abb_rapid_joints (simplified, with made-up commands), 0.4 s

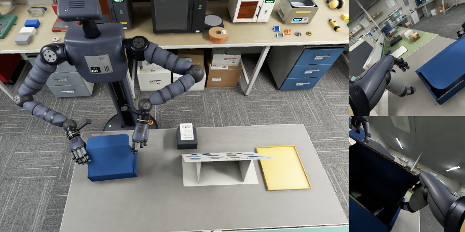R joints 30 49 -70 112 -51 -36 107, 539 -98 129, 65 37 -67, 64 21 74, 49, tips 14 16 124, 21 81 126, 4 80 125, -13 75 121, -28 77 109. L joints 73 61 -90 125 29 -52 75, 522 168 193, 21 -17 -96, -95 18 -24, 55, tips 15 -12 124, 24 -82 126, 7 -82 125, -10 -40 66, -22 -39 59. Torso joints 750. Base. Camera 1018 316 1186, -55 6 -83, 10 99 0
T_ROB_R: MoveAbsJ [30.0,48.9,-69.7,112.2,-51.1,-35.8,107.3], v10, fine, tool0;
T_ROB_R: g_MoveTo 49.5;
T_ROB_R: Set_thumb [13.9,15.8,124.0];
T_ROB_R: Set_index [21.3,81.0,125.5];
T_ROB_R: Set_middle [3.9,79.6,124.9];
T_ROB_R: Set_ring [-12.5,75.4,121.4];
T_ROB_R: Set_little [-27.6,77.4,109.3];
T_ROB_L: MoveAbsJ [73.2,61.4,-90.2,125.4,28.9,-52.1,75.0], v10, fine, tool0;
T_ROB_L: g_MoveTo 55.1;
T_ROB_L: Set_thumb [15.2,-11.8,124.4];
T_ROB_L: Set_index [24.2,-81.8,125.8];
T_ROB_L: Set_middle [6.6,-82.0,125.3];
T_ROB_L: Set_ring [-9.9,-40.2,65.7];
T_ROB_L: Set_little [-21.6,-39.3,59.3];
Set_torso [749.7];
Set_base [0.0,0.0,0.0];

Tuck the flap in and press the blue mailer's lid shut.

T_ROB_R: MoveAbsJ [30.0,48.9,-69.7,112.3,-51.1,-35.8,107.3], v10, fine, tool0;
T_ROB_R: g_MoveTo 49.4;
T_ROB_R: Set_thumb [14.8,14.5,124.0];
T_ROB_R: Set_index [21.3,79.0,125.5];
T_ROB_R: Set_middle [3.8,79.0,124.9];
T_ROB_R: Set_ring [-12.6,75.0,121.4];
T_ROB_R: Set_little [-27.6,76.3,109.3];
T_ROB_L: MoveAbsJ [86.0,45.3,-88.0,120.8,55.6,-79.4,80.0], v200, fine, tool0;
T_ROB_L: Set_thumb [15.5,-11.9,124.4];
T_ROB_L: Set_index [24.2,-82.0,125.8];
T_ROB_L: Set_ring [-9.9,-40.2,65.8];
T_ROB_L: Set_little [-20.8,-38.8,59.3];
